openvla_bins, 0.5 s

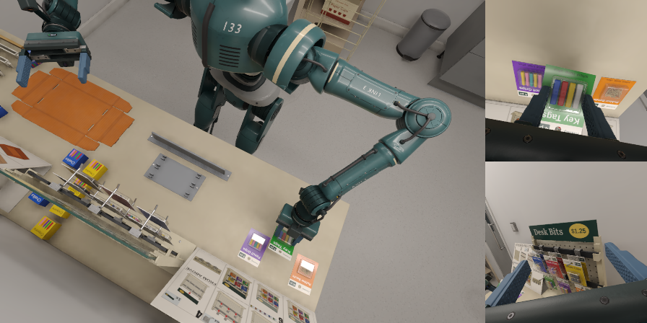R -420 -184 550, 17 90 -39, -98 12 -16, 110. L 137 237 780, -23 67 71, 87 46 -16, 49. Base. Camera 878, 9 -40 -91

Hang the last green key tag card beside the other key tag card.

128 128 128 128 128 128 255 55 117 113 68 94 135 105 128 128 128
